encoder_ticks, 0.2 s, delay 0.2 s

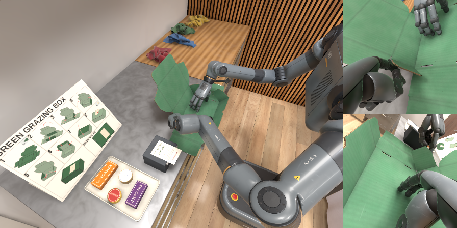R joints 18 19 -24 97 51 -75 -45, 533 -72 817, 3 1 -100, 25 97 2, 89, tips 17 -6 124, 28 99 125, 6 100 124, -17 99 121. L joints 31 64 -54 109 55 -36 4, 571 187 858, 12 1 -99, -68 73 -7, 0, tips 35 -77 94, 29 -108 121, 6 -40 65, -13 -37 59. Torso joints 692. Base. Camera 356 658 1555, 30 -59 -75, -89 -45 -1
2250,2264,1775,3148,2629,1190,1536,89,17,-6,124,28,99,125,6,100,124,-17,99,121,2397,2774,1437,3285,2671,1634,2092,0,35,-77,94,29,-108,121,6,-40,65,-13,-37,59,692,0,0,2048

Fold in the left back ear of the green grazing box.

2247,2261,1769,3126,2628,1197,1532,74,21,1,125,28,99,125,6,100,126,-18,99,121,2424,2673,1426,3302,2519,1482,2266,0,35,-77,95,30,-109,121,6,-40,65,-13,-37,59,691,0,0,2048
